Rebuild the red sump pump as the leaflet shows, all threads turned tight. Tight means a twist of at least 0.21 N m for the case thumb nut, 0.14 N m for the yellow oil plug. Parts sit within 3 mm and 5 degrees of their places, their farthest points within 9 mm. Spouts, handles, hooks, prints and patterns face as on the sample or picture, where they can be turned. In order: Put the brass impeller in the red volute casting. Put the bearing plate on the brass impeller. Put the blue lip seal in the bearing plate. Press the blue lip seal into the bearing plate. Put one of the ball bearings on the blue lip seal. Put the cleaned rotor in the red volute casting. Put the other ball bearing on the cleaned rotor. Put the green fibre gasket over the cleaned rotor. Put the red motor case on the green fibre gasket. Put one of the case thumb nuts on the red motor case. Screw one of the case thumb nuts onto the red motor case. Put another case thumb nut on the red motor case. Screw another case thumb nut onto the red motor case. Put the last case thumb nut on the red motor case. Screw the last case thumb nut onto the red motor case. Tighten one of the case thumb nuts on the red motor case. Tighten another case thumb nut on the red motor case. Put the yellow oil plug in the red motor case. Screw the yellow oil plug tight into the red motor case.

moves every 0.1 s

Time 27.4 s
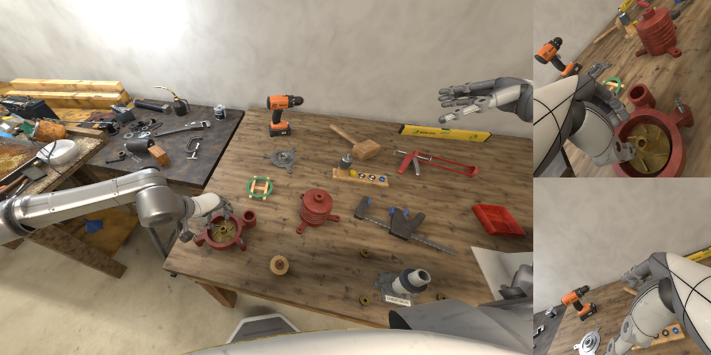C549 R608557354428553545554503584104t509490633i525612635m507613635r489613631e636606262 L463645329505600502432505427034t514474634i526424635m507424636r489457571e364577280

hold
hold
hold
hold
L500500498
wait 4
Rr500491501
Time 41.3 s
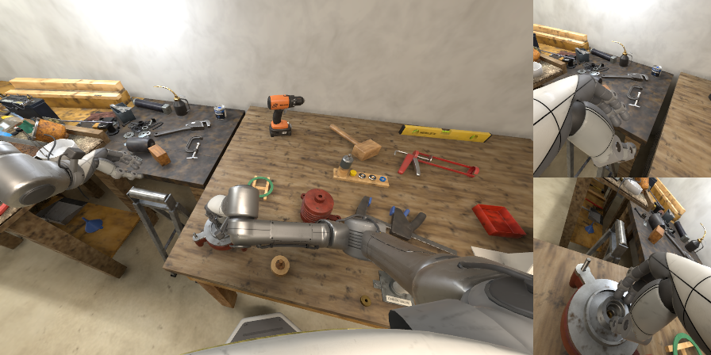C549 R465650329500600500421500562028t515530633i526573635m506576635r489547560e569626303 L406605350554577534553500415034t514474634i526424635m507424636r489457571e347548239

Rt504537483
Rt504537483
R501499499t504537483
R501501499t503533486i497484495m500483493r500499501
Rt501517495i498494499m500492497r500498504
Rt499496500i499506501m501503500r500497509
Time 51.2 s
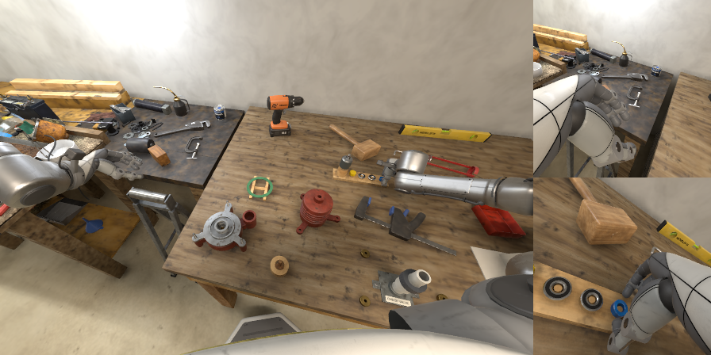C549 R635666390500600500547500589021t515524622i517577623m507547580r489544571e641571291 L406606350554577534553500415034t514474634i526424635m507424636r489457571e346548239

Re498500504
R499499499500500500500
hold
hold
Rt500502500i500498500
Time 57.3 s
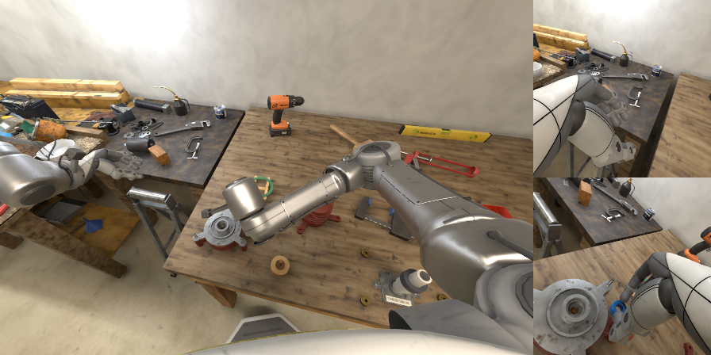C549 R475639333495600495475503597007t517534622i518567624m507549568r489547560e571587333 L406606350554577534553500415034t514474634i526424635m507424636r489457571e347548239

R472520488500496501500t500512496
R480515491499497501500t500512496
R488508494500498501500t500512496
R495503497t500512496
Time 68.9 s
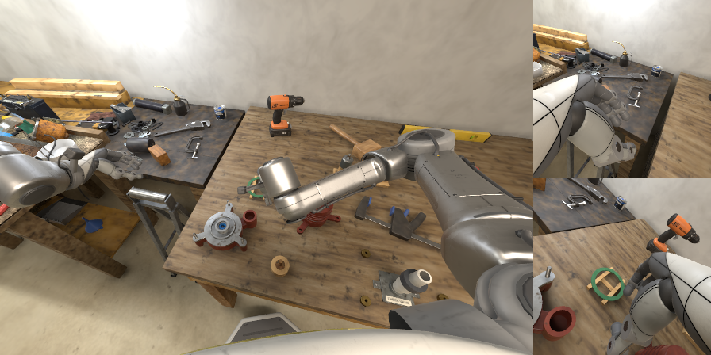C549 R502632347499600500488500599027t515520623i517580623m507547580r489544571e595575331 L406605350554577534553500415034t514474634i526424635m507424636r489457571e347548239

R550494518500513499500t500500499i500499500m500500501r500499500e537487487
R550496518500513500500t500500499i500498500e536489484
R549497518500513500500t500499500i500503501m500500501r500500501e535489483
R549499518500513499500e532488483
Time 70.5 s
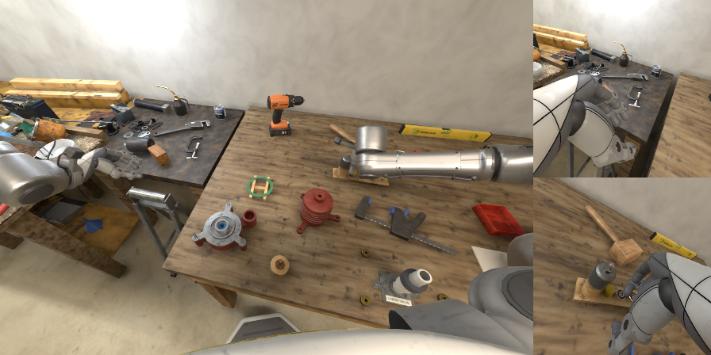C549 R591636380500600499563501578026t515521622i517580623m507547581r489544572e637558301 L406605350554577534553500415034t514474634i526424635m507424636r489457571e346547239

R545519516501513500500
R545520516501513500500e498508501
R544520516500512499500e497507502
R543519515500512499500e495511504
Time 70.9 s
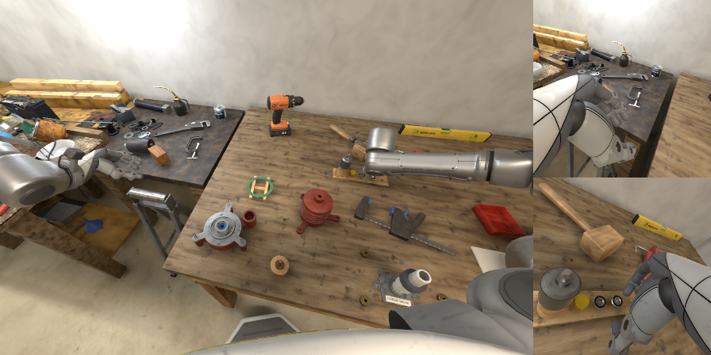C549 R611646387499600499577501564026t515521622i517580623m507547581r489544572e637561300 L406605350554577534553500415034t514474634i526424635m507424636r489457571e346548239

R538517513501511499500e495510504
R531513511501509499500
R522509508501506499500
R514506505501504500500
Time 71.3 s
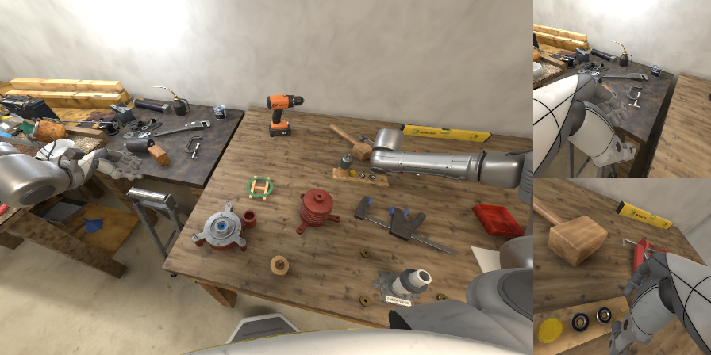C549 R623651392500600500584500554026t515521622i517580623m507547581r489544572e635564301 L406605350554577534553500415034t514474634i526424635m507424636r489457571e346548239

R507503502
hold
hold
hold
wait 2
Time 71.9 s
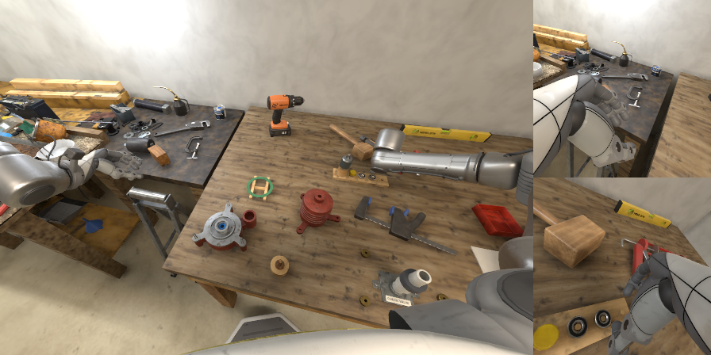C549 R624652392500600500584500553026t515521622i517580623m507547581r489544572e635565302 L406605350554577534553500415034t514474634i526424635m507424636r489457571e346548239

R498499499
hold
hold
hold
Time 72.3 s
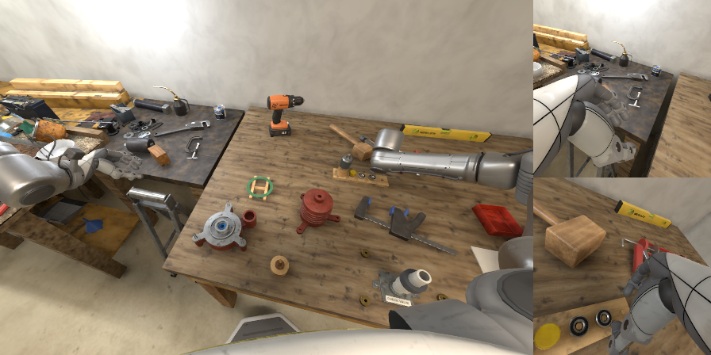C549 R624652392500600500584500553026t515521622i517580623m507547581r489544572e635565302 L406605350554577534553500415034t514474634i526424635m507424636r489457571e346548239

R500509499
R500520499
R500526498
R500527499500500499500
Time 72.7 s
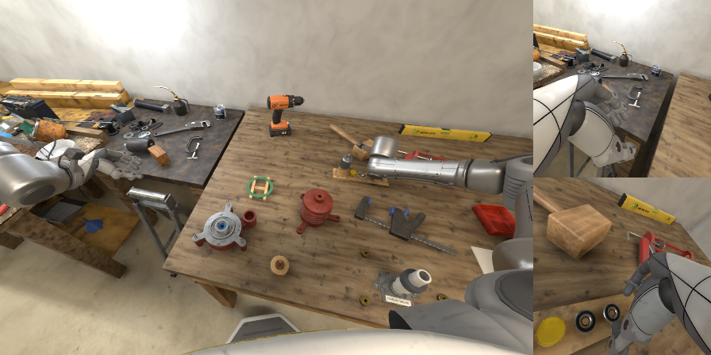C549 R624659392500600500584500553026t515521622i517580623m507547581r489544572e633570303 L406605350554577534553500415034t514474634i526424635m507424636r489457571e346548239

R500523499
R500515499
R500506498
R500501498
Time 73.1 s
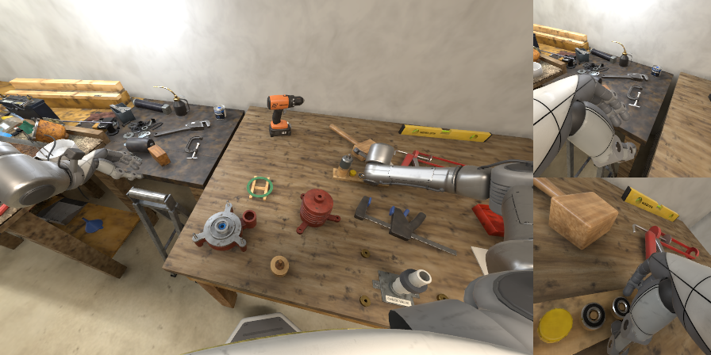C549 R624667392500600500584500554026t515521622i517580623m507547581r489544572e631575303 L406605350554577534553500415034t514474634i526424635m507424636r489457571e346548239

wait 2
Rt500502500i500499500
Rt501505500i500495500
hold
Rt501505500i501495500
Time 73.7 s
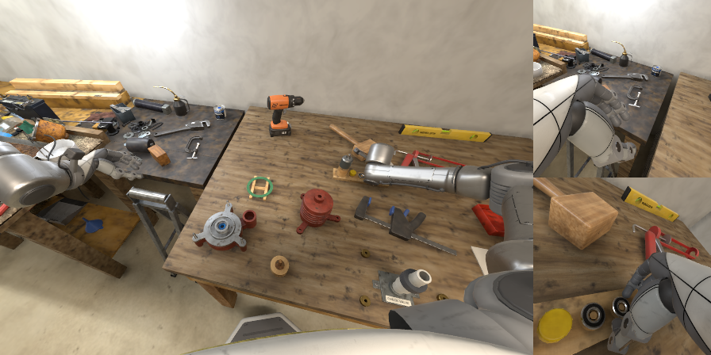C549 R624667392500600500584500553020t515525622i517576623m507547581r489544572e631575303 L406605350554577534553500415034t514474634i526424635m507424636r489457571e346548239

Rt501505500i501496500
Ri501496500
Rt501505500i500496500
Rt500504499i500496499m500500499r500500499
Rt500510497i501491496m500500497r500500497
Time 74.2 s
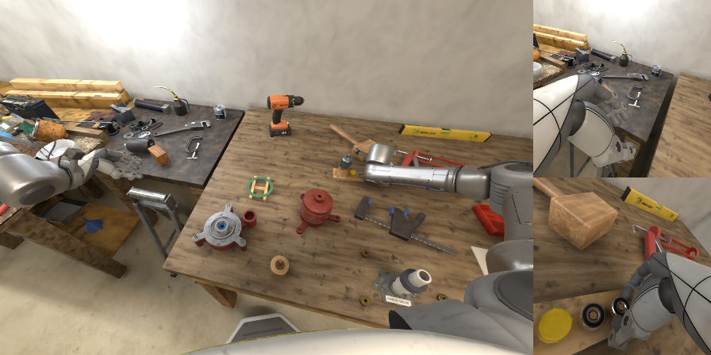C549 R624667392500600500584500553014t516529623i518573624m507547580r489544572e631575303 L406605350554577534553500415034t514474634i526424635m507424636r489457571e346548239

Rt501514496i502486494m500500496
Rt501513496r500500497
R500497499t501512497i502489497m500500497r500500497
R500494499t501511497m500500497r500500497
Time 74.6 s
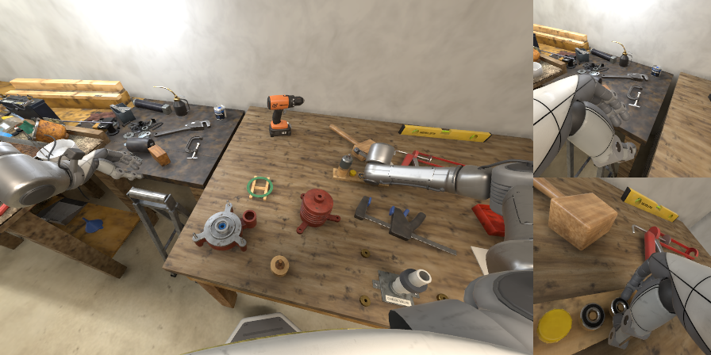C549 R624666392500600500584500553012t516531622i518571622m507547577r489544568e631575303 L406605350554577534553500415034t514474634i526424635m507424636r489457571e346548239

R500490499t501512496i502489496m500500497r500500497e501492502
R500488499t501514496i502486495m500500497r500500497
R500488499t501512496i502487495m500500497r500501497
R501489499t500508498i501492497m500500497r500501497
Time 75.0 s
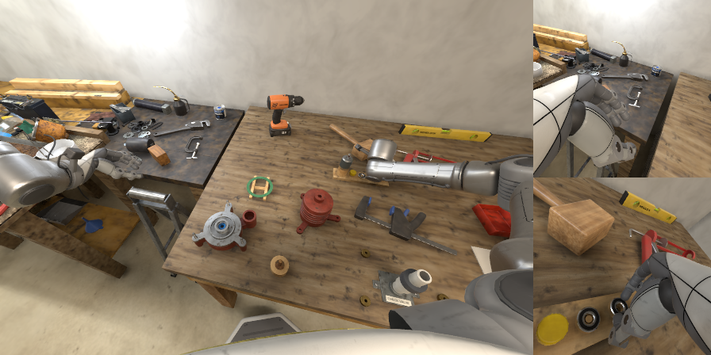C549 R624662392500600500585500553011t516531622i518571624m507547572r489544564e632571303 L406605350554577534553500415034t514474634i526424635m507424636r489457571e346547239

Rt500506498i501493497m500500497r500501497
R500498499t500506498m500501497
Rt500506498r500501498
Rt500507499m500501498r500502499
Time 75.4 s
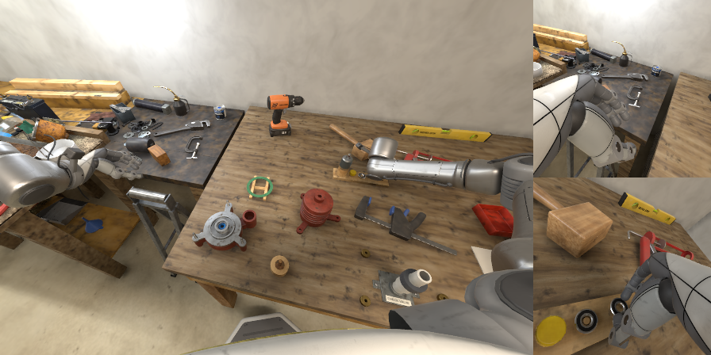C549 R624661392500600500585500553012t516531622i518570623m507548569r489545561e633570303 L406605350554577534553500415034t514474634i526424635m507424636r489457571e346548239

R499497498t500507499m500501499
R493492496500498500500t500507499
R486485493500496501500t500507498i501494498
R478475489499493501500t500507498
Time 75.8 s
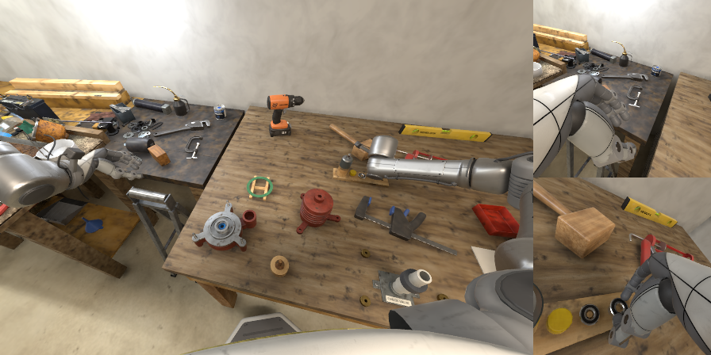C549 R620656390500600500582501557012t516531623i518570623m507549568r489547560e634568302 L406605350554577534553500415034t514474634i526424635m507424636r489457571e346547239

R471468487499490501500t500508497i501493497
R467464486499488502500t500509497i501491497
R465463485498488502500t500510496i502490496e505477498
R465464485498488501500t501510497i502491497e503477500
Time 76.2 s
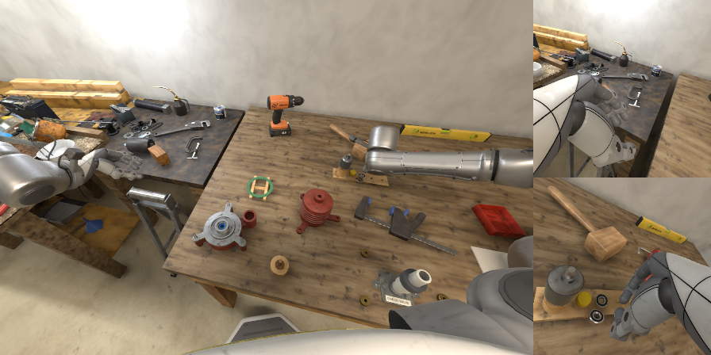C549 R605641385498600498571502570000t518540620i519561620m507549568r489547560e638560299 L406605350554577534553500415034t514474634i526424635m507424636r489457571e346548239

R465464485498489502500t500509498i501492498
R466465485498489502500t499497503i499504504m500498513r500497511
R479477491498493501500t499497504i499503505
R493492496t500499503i500501504
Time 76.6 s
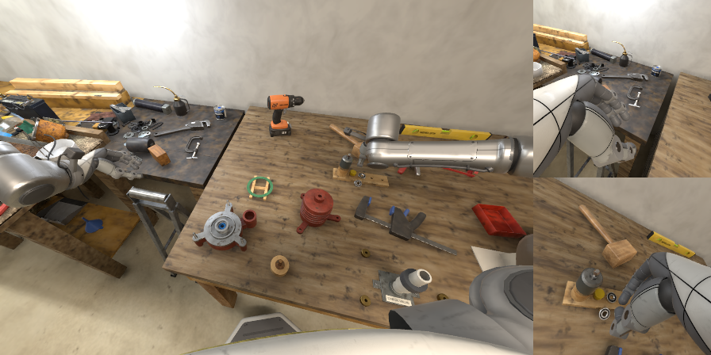C549 R594629380498600496562505579000t518540622i519562624m507546579r489544570e639552299 L406605350554577534553500415034t514474634i526424635m507424636r489457571e346548239

Rt500503501i500497501
Rt501505500i500495500
R501501499501502500500t499497500i499502500
R503505498503507501500t499492500i499507500
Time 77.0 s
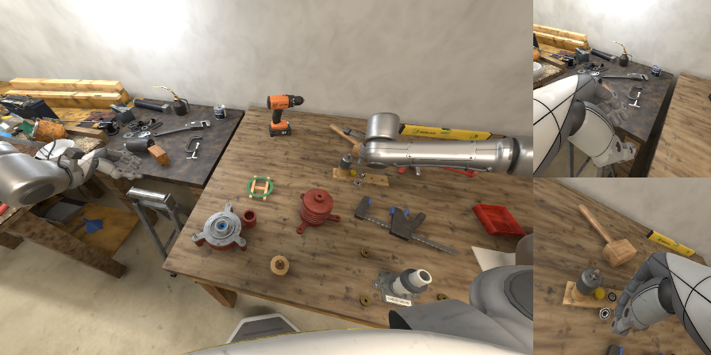C549 R594630380497600497564504577000t518542623i519560624m507547581r489544571e639552299 L406605350554577534553500415034t514474634i526424635m507424636r489457571e346548239

R505510497505512503500t498489499i499511499
R507514498507515504500t498488500i499512500
R508515498507516504500t498488500i498511500
R508516498507517503500t498488500i498511500
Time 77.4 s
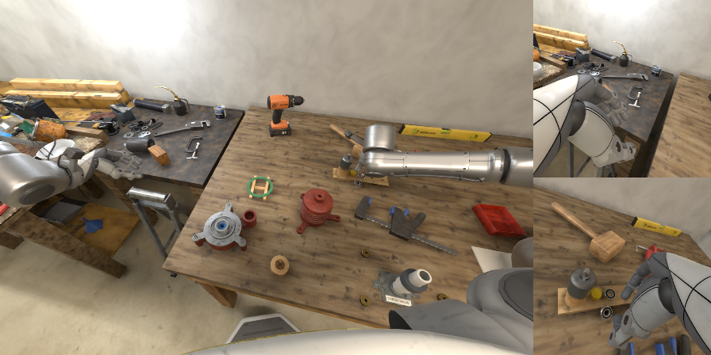C549 R596635380492600506577502563014t516530622i518573624m507547581r489544571e639557298 L406605350554577534553500415034t514474634i526424635m507424636r489457571e346547239

R507516498508517503500t499492500
R506516497508517503500
R506516497508517502500
R506516497508517501500e493517505
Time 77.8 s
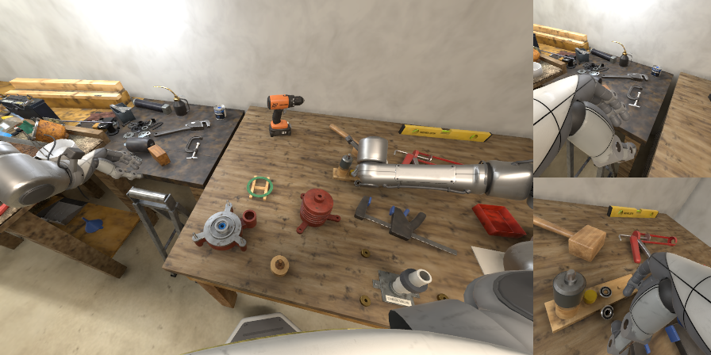C549 R599643380492597522593499538025t515522622i517580624m507547581r489544571e638565298 L406605350554577534553500415034t514474634i526424635m507424636r489457571e346548239

R506515498508517501500
R506515498508517501500
R506516498508517501500
R505516498508517501500
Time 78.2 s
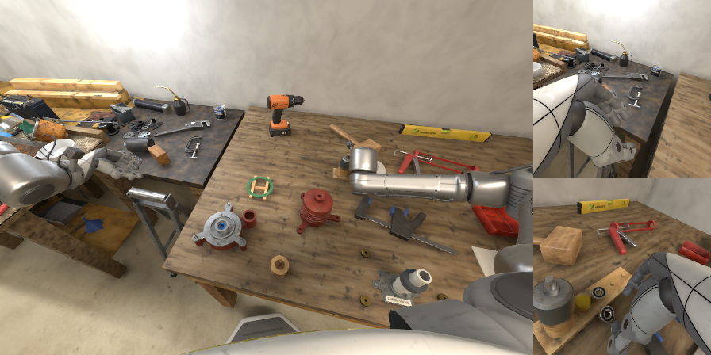C549 R602651380498594535599498512025t515522622i517580624m507547581r489544571e635573299 L406605350554577534553500415034t514474634i526424635m507424636r489457571e346548239

R505516498509517500500e488535498
R505516498508517499500e486544494
R505515498508516499500e484544493
R504512498507513499500e485536493
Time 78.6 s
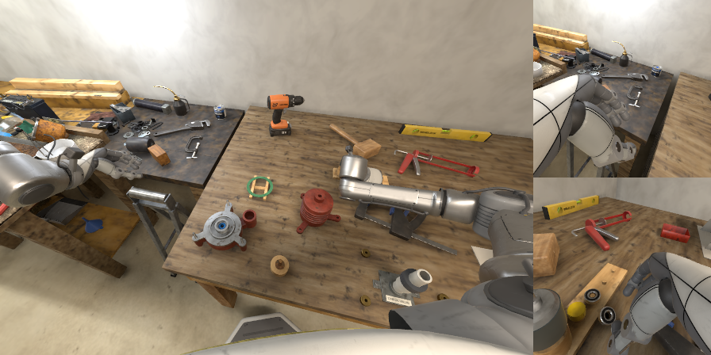C549 R605657380508589545599497488025t515522622i517580624m507547581r489544571e630589297 L406605350554577534553500415034t514474634i526424635m507424636r489457571e346547239

R503509498505510500500e487526495
Re492514498
hold
hold
hold
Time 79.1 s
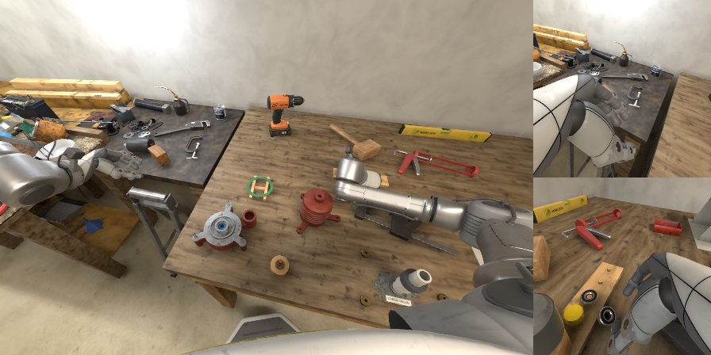C549 R605659380511587547598498481025t515522622i517580624m507547581r489544571e627596295 L406605350554577534553500415034t514474634i526424635m507424636r489457571e346548239

hold
R502499499
hold
hold
hold
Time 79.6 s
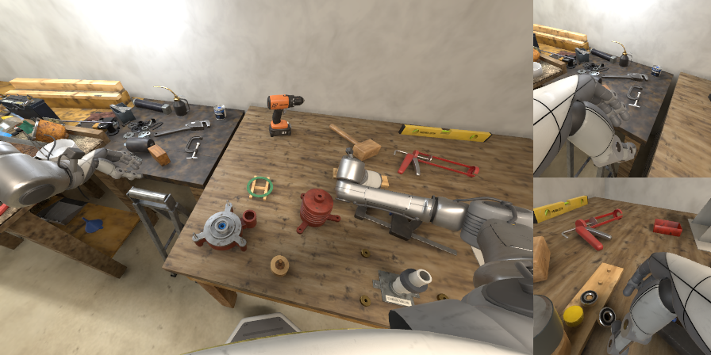C549 R605659380511587547598498481025t515522622i517580624m507547581r489544571e627596295 L406605350554577534553500415034t514474634i526424635m507424636r489457571e346548239

R500506503e492510501
R500514508e486519500
R501517509e484522499
R502517508e484521499
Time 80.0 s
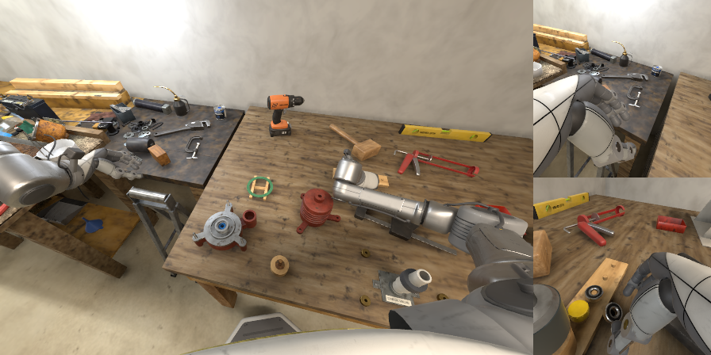C549 R605663383511588547598498481025t515522622i517580624m507547581r489544571e623602294 L406605350554577534553500415034t514474634i526424635m507424636r489457571e346548239

R502514506e487516499
R501509504e489511500
R501504501e493506501
hold
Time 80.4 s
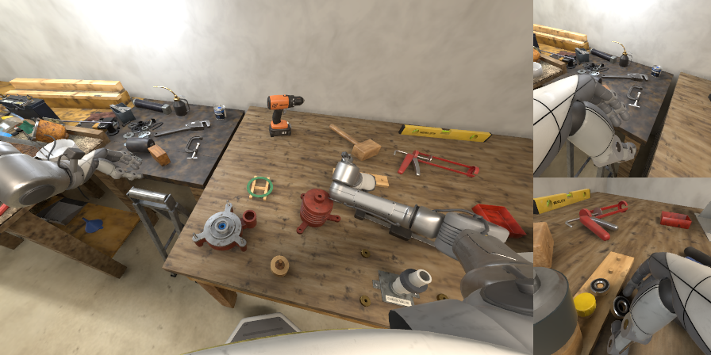C549 R606669385511588547598498481025t515522622i517580624m507547581r489544571e619607293 L406605350554577534553500415034t514474634i526424635m507424636r489457571e346548239

hold
hold
Rt501504500i501496500
Rt501506500i501495500
Ri501495500
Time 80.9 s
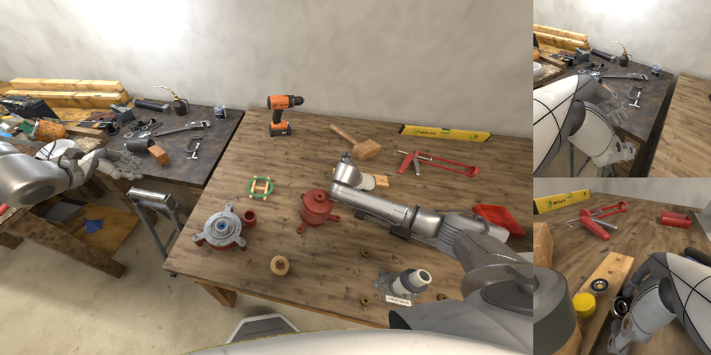C549 R606669385511587547598498481021t515525622i517577624m507547581r489544571e619607293 L406605350554577534553500415034t514474634i526424635m507424636r489457571e346548239

Rt501505500i501495500
Rt501505500i501495500
Rt501505500i500495500
Rt500503499i500497499m500500499
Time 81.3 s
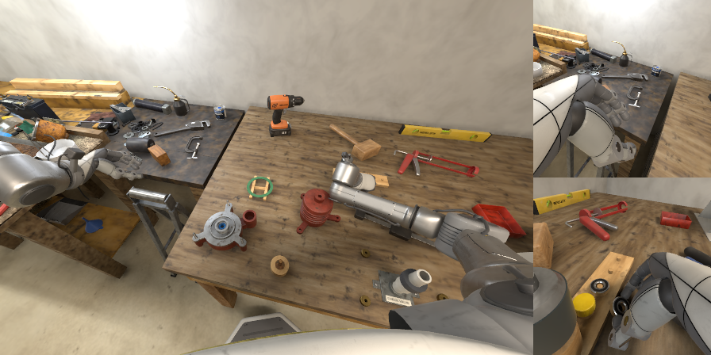C549 R606669385511587547598498481015t516529623i518573624m507547581r489544571e619607293 L406605350554577534553500415034t514474634i526424635m507424636r489457571e346548239

Rt501508497i501492496m500500497r500500497
Rt501513496i502486494m500500496
Rt501514496i502486494r500500497
R500498499t501514496m500500497r500500497
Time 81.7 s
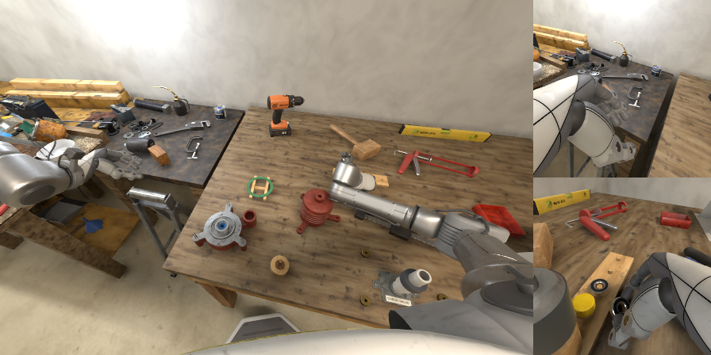C549 R606669385511587547598498481013t516530622i518571623m507547577r489544569e619607293 L406605350554577534553500415034t514474634i526424635m507424636r489457571e346548239

R500495497t501515496m500500497r500500497e498504499
R500491496t501515496m500500497r500500497e498507496
R499486496t501515495m500500497r500501497e497508495
R500485497t501515495m500500497r500501497e496507496
